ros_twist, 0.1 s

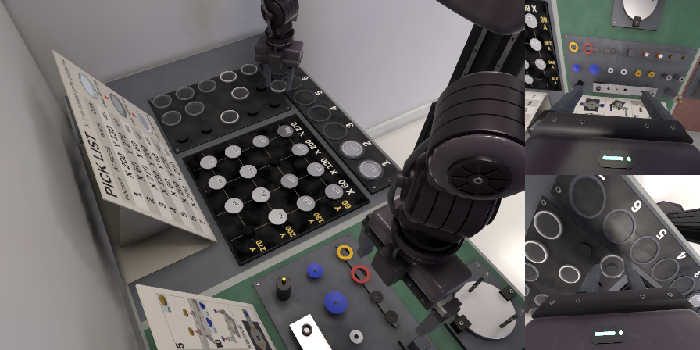R 235 -336 59, 0 0 -100, -71 71 0, 45. L 417 285 237, 0 0 -100, 0 100 0, 110. Base. Camera 658 396 742, -28 -55 -79, -88 47 -2

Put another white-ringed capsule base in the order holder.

right_twist: {linear: {x: -0.071, y: 0.219, z: 0.004}, angular: {x: 0.00, y: 0.00, z: 0.00}}
right_gripper: {position: 0.039}
left_twist: {linear: {x: 0.000, y: 0.000, z: 0.000}, angular: {x: 0.00, y: 0.00, z: 0.00}}
left_gripper: {position: 0.110}
cmd_vel: {linear: {x: 0.000, y: 0.000}, angular: {z: 0.00}}
